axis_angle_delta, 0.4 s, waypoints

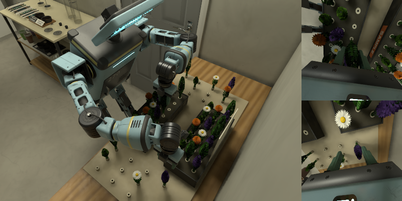R 643 -282 198, -2 0 -100, 100 1 -2, 60. L 445 -21 218, 0 1 -100, 100 0 0, 39. Base. Camera 827 -622 1014, -41 52 -75, 79 61 -1

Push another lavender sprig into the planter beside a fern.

right position: 2.0 -3.5 -6.6; rotation: -0.58 -0.81 0.08 0.6
left position: -0.1 0.1 0.0; gripper: 3.5
base: 0.0 0.0 0.0
